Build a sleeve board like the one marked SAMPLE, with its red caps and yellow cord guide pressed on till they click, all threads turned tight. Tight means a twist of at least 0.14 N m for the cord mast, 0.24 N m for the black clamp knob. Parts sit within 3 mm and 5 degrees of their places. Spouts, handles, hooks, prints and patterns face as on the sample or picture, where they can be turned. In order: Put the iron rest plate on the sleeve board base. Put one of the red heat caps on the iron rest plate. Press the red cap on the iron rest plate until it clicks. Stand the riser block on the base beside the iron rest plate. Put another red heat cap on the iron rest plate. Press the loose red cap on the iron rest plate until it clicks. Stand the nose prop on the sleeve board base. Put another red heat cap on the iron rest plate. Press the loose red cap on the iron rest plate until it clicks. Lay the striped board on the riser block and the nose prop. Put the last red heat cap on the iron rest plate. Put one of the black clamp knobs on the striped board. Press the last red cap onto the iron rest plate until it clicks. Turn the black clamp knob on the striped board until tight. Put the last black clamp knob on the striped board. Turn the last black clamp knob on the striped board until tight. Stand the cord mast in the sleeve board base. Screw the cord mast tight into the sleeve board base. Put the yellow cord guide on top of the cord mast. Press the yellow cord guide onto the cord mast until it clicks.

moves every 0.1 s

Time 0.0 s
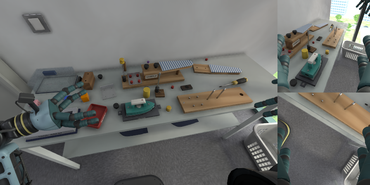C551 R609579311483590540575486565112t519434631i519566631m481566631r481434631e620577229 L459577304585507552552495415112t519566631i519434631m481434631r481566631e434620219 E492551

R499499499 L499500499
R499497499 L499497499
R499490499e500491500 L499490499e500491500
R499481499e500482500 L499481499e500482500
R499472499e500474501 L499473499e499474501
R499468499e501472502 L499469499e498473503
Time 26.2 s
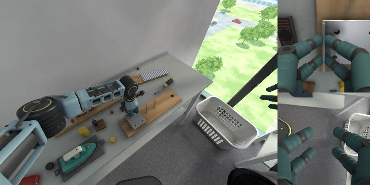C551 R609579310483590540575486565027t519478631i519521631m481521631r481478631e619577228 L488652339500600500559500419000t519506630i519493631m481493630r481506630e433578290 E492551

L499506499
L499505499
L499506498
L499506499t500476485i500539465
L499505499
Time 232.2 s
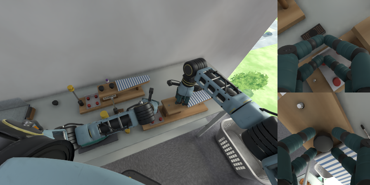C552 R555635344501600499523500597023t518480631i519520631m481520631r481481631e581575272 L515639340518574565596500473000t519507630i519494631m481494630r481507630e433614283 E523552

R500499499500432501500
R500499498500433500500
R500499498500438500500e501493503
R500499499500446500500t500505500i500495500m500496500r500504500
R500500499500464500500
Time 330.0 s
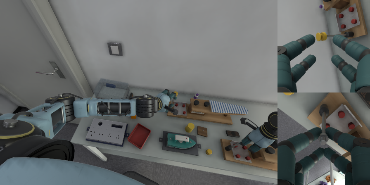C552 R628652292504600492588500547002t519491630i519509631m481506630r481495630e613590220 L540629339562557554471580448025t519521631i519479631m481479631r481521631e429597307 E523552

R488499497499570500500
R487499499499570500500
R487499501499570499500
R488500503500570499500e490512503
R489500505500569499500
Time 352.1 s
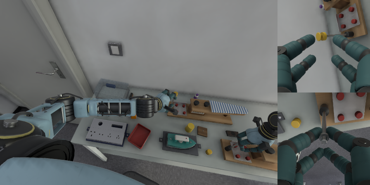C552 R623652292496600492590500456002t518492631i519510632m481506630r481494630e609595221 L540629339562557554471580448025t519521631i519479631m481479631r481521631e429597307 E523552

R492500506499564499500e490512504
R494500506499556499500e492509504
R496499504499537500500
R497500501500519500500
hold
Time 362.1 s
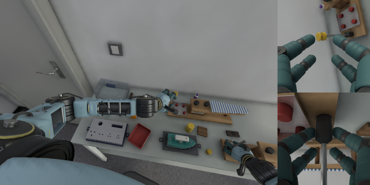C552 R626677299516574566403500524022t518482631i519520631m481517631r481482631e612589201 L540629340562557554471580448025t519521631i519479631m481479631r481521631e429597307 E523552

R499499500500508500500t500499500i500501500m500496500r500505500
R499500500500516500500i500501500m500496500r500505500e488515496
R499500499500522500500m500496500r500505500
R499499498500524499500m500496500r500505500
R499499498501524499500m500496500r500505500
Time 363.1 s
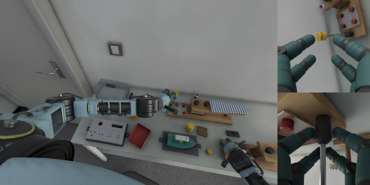C552 R627676298549573547431500572025t518480631i519520631m481508631r481494632e600604202 L540629340562557554471580448025t519521631i519479631m481479631r481521631e429597307 E523552

Rt500519492i500474488m500476485r500524484
Rt500528485i500461476m500464471r500536470
Rt500530483i500460473m500462468r500538467
R497499499500501499500i500460473
R497499499500508499500t501528485
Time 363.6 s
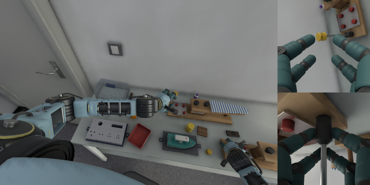C552 R627677298550573546433500574018t518483630i519517630m481505630r481496630e599604202 L540629339562557554471580448025t519521631i519479631m481479631r481521631e429597307 E523552

R497499499500515500500
R497499499500521500500
R497499499499523500500
R497499499499524500500
R496499499500523500500
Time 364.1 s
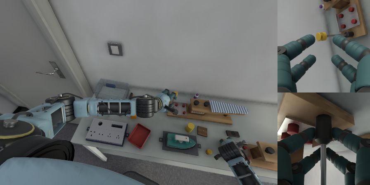C552 R628677297561573530455500589018t519483630i519517630m481505630r481496630e592610208 L540629340562557554471580448025t519521631i519479631m481479631r481521631e429597307 E523552

R496499499500516500500
R496499499500509500500
R497499499
hold
hold
R498499499500500500500
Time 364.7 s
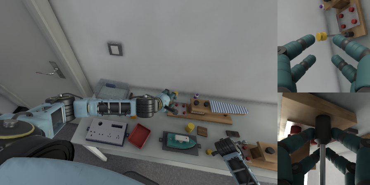C552 R628677297565573522468500595017t518482630i519516629m481505630r481496630e589612212 L540629339562557554471580448025t519521631i519479631m481479631r481521631e429597307 E523552

hold
Rt501529484i500462475
hold
Rt500519492i500475488m500475484r500525483
Rt500503499i500495499m500495498r500505498
Rt500498500i500502500m500502500r500498500
Rt501497500i500504500m500505500r500495500
R499499499t501493500i500508500m500512500r500488500
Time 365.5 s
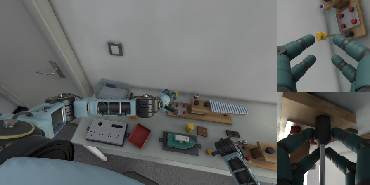C552 R628677297565573522468500595023t518479631i519518630m481508630r481493631e589612212 L540629339562557554471580448025t519521631i519479631m481479631r481521631e429597307 E523552

Rt501491500i500512501m500517500r500482500
Rt500493500i500508501r500484500
Rt500501500i500501501r500489500
Rt500503500m500505500
Rm500502500
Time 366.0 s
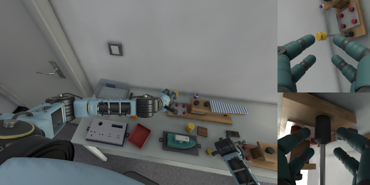C552 R628677297565573522468500595037t518473631i519527631m481524631r481476631e589612212 L540629340562557554471580448025t519521631i519479631m481479631r481521631e429597307 E523552

Ri500499500
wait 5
R493493497
R485487495500501500500
R478480493
R476478493
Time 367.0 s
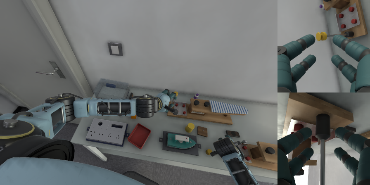C552 R624673296565573521468500595034t518475631i519525631m481525631r481475631e589612210 L540629339562557554471580448025t519521631i519479631m481479631r481521631e429597307 E523552

R477478492
R480480494
R487484496
R493486498502500500500
R496482498509503502500
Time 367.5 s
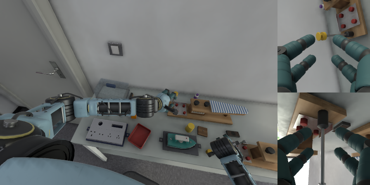C552 R617665293565573521469500595034t518475631i519525631m481525631r481475631e589612206 L540629340562557554471580448025t519521631i519479631m481479631r481521631e429597307 E523552

R495477498517506505500t500499500i500501500r500499500
R494475497525509508500
R492477497528511511500
R492481497530511514500
R492485497529511516500
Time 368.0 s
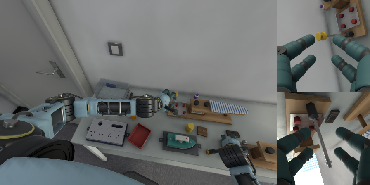C552 R614656293560572536481469593035t518474631i519525631m481525631r481474631e587610196 L540628340562557554471580448025t519521631i519479631m481479631r481521631e429597307 E523552

R492488497528510517500
R492491497527510519500
R492493497525510521500
R492495497524509523500
R491498497522509525500
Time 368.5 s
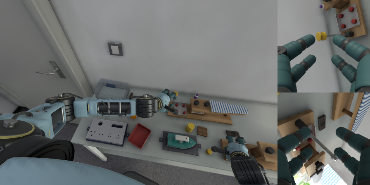C552 R610651292545568558513431571036t518474631i519526631m481525631r481474631e581608184 L540629340562557554471580448025t519521631i519479631m481479631r481521631e429597307 E523552

R492500497521509526500
R492502497519508528500
R492504497517508529500
R492506497515507530500
R493508497513507530500
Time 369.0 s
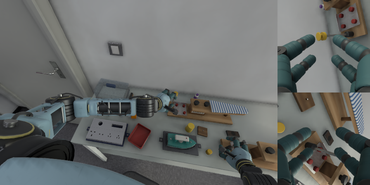C552 R606653292524564573551428547036t518474631i519526631m481525631r481474631e579606177 L540629340562557554471580448025t519521631i519479631m481479631r481521631e429597307 E523552

R493511497511507531500e522486495
R493513498508506532500e529483498
R492517498506506533500
R493521498505505534500
R493527498502505534500e546477516
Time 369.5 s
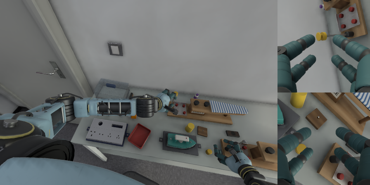C552 R602659292500561579584457533036t518474631i519526631m481525631r481474631e590599177 L540629340562557554471580448025t519521631i519479631m481479631r481521631e429597307 E523552

R496533496500505533500e533488520
R498537496498505529500e507508519
R497536498498504525500
R495527499499502518500
R495517500499501511500
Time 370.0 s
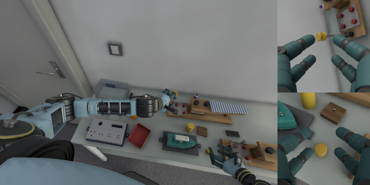C552 R601674291480558579596496528036t518474631i519526631m481525631r481474631e593602185 L540628340562557554471580448025t519521631i519479631m481479631r481521631e429597307 E523552

R497508499
hold
R499501499
hold
hold
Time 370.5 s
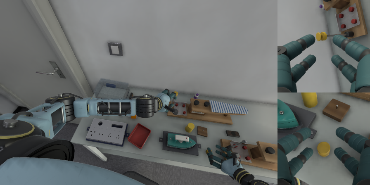C552 R600677291478558579596500527036t518474631i519526631m481525631r481474631e592603186 L540628340562557554471580448025t519521631i519479631m481479631r481521631e429597307 E523552

R498502503
R497505506
R496511508
R496515508
R497515505
